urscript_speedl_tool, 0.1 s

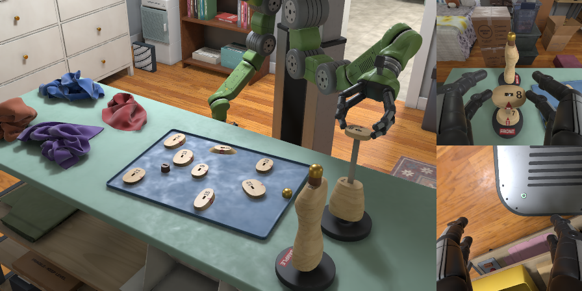R -7 1180 1847, 0 100 0, 51 0 -86, 126, tips 18 -74 147, 18 74 147, -18 74 147, -18 -74 147. L 311 551 985, -51 50 -70, -81 0 59, 71, tips 18 44 147, 18 -43 147, -18 -36 146, -18 36 146. Base. Camera 1627, -1 52 85, 100 1 0

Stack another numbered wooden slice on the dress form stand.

speedl(in_tool([0.000, 0.000, 0.000, 0.00, 0.00, 0.00]), a=5) # right
rq_move(0) # right
set_thumb([0.000, 0.000, 0.000]) # right
set_index([0.000, 0.000, 0.000]) # right
set_middle([0.000, 0.000, 0.000]) # right
set_ring([0.000, 0.000, 0.000]) # right
speedl(in_tool([-0.052, -0.001, 0.026, 0.00, 0.00, 0.00]), a=5) # left
rq_move(111) # left
set_thumb([0.000, 0.000, 0.000]) # left
set_index([0.000, 0.000, 0.000]) # left
set_middle([0.000, 0.000, 0.000]) # left
set_ring([0.000, 0.000, 0.000]) # left
set_base([0.000, 0.000, 0.00])
